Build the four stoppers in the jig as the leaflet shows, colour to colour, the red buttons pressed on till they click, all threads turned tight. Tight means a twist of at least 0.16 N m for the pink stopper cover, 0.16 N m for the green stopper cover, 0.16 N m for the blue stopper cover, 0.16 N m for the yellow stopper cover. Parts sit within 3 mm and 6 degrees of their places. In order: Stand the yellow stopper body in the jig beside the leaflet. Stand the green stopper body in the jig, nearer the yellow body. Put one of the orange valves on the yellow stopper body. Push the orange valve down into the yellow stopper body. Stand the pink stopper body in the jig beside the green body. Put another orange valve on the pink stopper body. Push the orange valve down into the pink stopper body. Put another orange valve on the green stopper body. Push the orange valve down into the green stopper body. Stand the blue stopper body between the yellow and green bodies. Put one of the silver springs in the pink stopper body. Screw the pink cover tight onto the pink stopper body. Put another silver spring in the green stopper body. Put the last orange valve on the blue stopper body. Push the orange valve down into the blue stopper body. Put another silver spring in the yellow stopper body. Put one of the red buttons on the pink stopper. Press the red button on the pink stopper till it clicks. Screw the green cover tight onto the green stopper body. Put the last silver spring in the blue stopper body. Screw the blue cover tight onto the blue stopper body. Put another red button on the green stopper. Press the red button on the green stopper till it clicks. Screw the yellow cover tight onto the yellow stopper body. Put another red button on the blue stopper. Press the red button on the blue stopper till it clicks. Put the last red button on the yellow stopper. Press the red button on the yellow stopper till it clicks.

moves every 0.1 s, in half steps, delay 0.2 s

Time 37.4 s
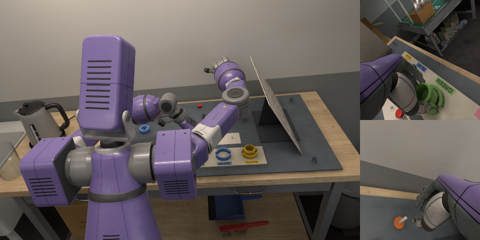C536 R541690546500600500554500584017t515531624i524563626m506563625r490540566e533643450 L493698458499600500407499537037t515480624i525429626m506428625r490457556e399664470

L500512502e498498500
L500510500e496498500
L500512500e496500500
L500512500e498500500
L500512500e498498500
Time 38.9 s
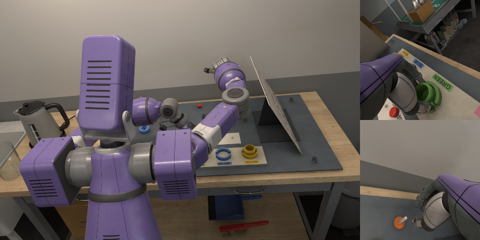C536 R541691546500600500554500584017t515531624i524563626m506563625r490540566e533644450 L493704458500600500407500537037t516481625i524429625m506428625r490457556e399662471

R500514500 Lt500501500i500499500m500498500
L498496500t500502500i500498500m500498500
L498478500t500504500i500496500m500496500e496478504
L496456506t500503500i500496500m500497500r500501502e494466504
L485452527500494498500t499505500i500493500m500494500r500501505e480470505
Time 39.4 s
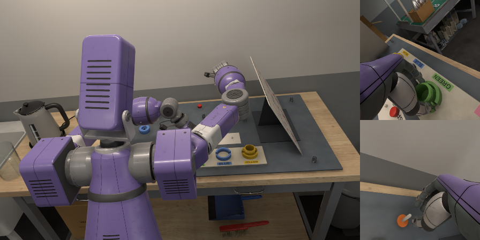C536 R540695546500600500554500584017t515531624i524563626m506563625r490540566e533645450 L493704458499600500407499537042t516483625i524427626m506426625r490457556e398660471

R500500500 L469462552500486498500t499502500i500495500r500502506e464480506
L454474576498478500500r500502506e450486507
L445482591500474500500r500501505e444490505
L441490599500472500500e444494503
L439494603500470500500r500500502e448494501
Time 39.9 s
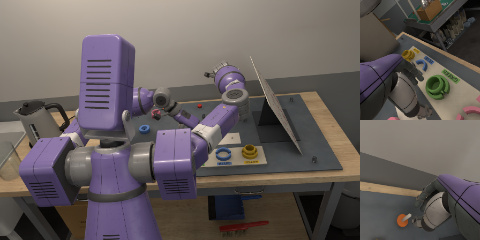C536 R540696546500600500554500584017t515531624i524563626m506563625r490540566e533645450 L487694469500600500404500528054t515488625i524419626m506419626r490460562e391653472

L437498605500468500500r500500501
L437500605500468500500
L437502603500470502500
L437502601500470502500
L437506603502470500500e480496497
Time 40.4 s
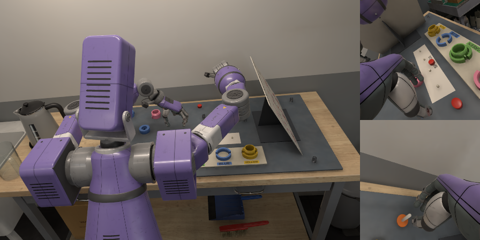C536 R540695546500600500554500584017t515531624i524563626m506563625r490540566e533645450 L470692496501600499400501500054t515488625i524419626m506418626r490460566e378652472

L439508601502470500500e490494499
L439508601502470500500e498496500
L439510601500470500500
L447514591500474502500
L454516580502478502500
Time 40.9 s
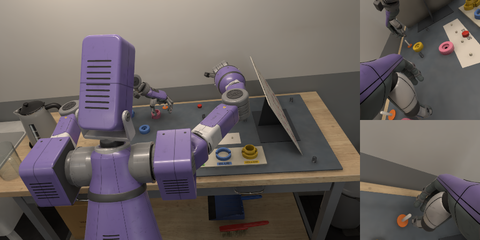C536 R540695546500600500554500584017t515531624i524563626m506563625r490540566e533645450 L455693522501600500403500474054t515488625i524419626m506418626r490460566e374652472

L469522556502484500500
L478524537502490500500
L489516519
hold
hold
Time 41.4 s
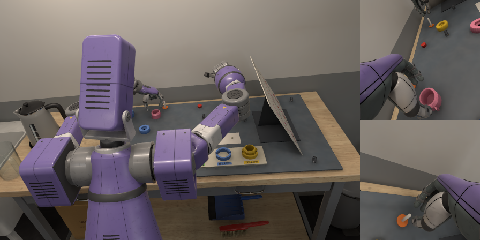C536 R540696546500600500554500584017t515531624i524563626m506563625r490540566e533645450 L442699543501600499411500455054t515488625i524419626m506418626r490460566e380654473

hold
R492508502
R486518503
R490528503
R498532500t500502501i500496500m500498501
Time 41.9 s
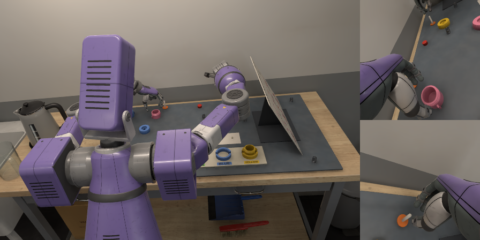C536 R540696546500600500554500584017t515531624i524563626m506563625r490540566e533645450 L442699544500600500411500455054t515488625i524419626m506418626r490460566e380654473

R500528500t500504501i500494500m500496501
R500518500t500505500i500494500m500495500
Rt500506500i500494500m500494500
Rt500506500i500494500m500494500
Rt500505500i499494500m500494500
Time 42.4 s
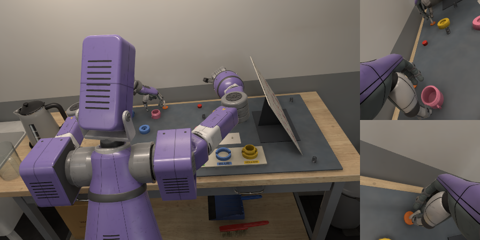C536 R539703546500600500554500584011t515533625i524559626m506560626r490540566e532648450 L442699544500600500411500455054t515488625i524419626m506418626r490460566e380654473

Rt500505499m500495499
Rt500505498i499497498m500498498r500500499
Rr500500497
R500498498
R499482488500504500500r500500497 L500500500500498500500
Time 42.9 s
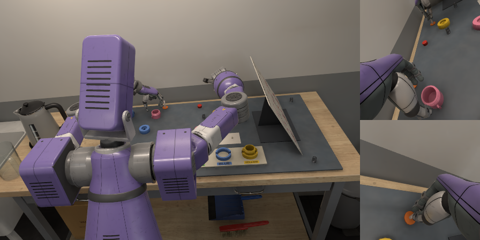C536 R539703546500600500554500584000t515539625i524552626m506554626r490540566e532648450 L442699544500600500411500455054t515488625i524419626m506418626r490460566e380654473

R495466474500508500500t500503499r500501498
R489464448500516500500 L500498500
R484470425500522500500
R481474405500526502500e549476441
R480474391500528502500
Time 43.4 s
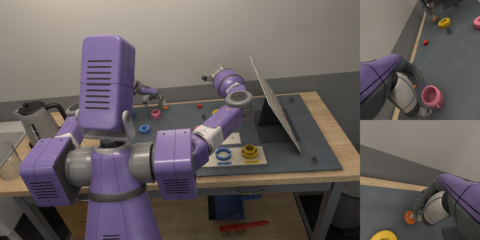C536 R537698540500600500559500581000t515540624i524552625m506554625r490541562e537645446 L442699544500600500411500454054t515488625i524419626m506418626r490460566e380654473

R486474379498524500500
R491476372498516500500
R499478374498504502500
R509482371496492502500
R520486375496480500500
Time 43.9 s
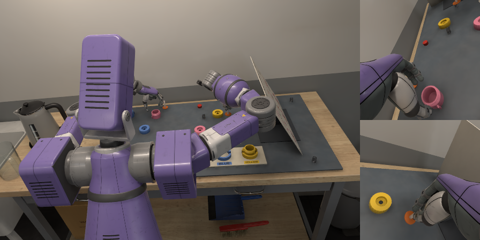C536 R533690511500600501575499566000t515540624i524552625m506554625r490541562e551642426 L442699544500600500411500454054t515488625i524419626m506418626r490460566e380654472

R528490376498472500500
R538496376498466500500e514540339
R542500380498462500500e496552338 Le500502502
R539506394498462502500e477554357
R535512410498466502500
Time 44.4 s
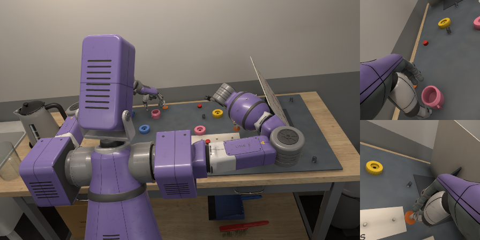C536 R539687477500600501561499579000t515540624i524552625m506554625r490541562e560649390 L442699544500600500411500454054t515488625i524419626m506418626r490460566e380654473

R527522437498476500500
R518524459498486500500
R509516480
hold
R500500500500500500500
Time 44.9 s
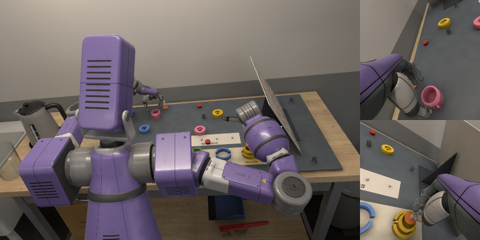C536 R548691455500600500538500592000t515540624i524552625m506554625r490541562e553659360 L442699544500600500411500454054t515488625i524419626m506418626r490460566e380654472

hold
R500500502
R500502504
R498502504
R498502502
hold
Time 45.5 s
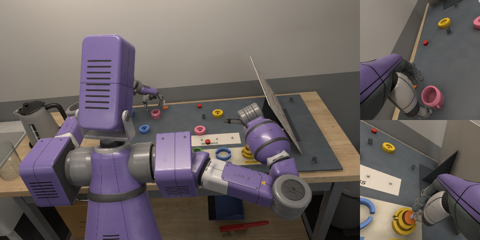C536 R548692455500600500538500593000t515540624i524552625m506554625r490541562e552660359 L442699544500600500411500454054t515488625i524419626m506418626r490460566e380654472

hold
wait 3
R500502500
R500508500
R500512500
R500512500
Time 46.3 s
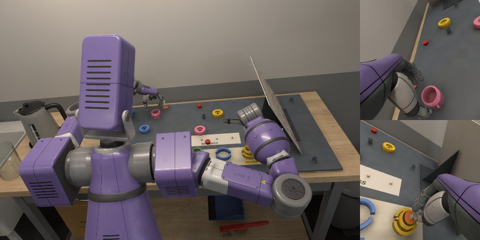C536 R548692455500600500538500593000t515540624i524552625m506554625r490541562e552659360 L442699544500600500411500454054t515488625i524419626m506418626r490460566e380654472

R500508500
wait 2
Ri500499500m500499500r500500499
Rt500501500r500500499
Rt500499500i500501500m500501500r500500501
Rt500498500i500502500m500502500r500500501
Rt500498500i500503500m500503500
Rt500497500i500503500m500503500
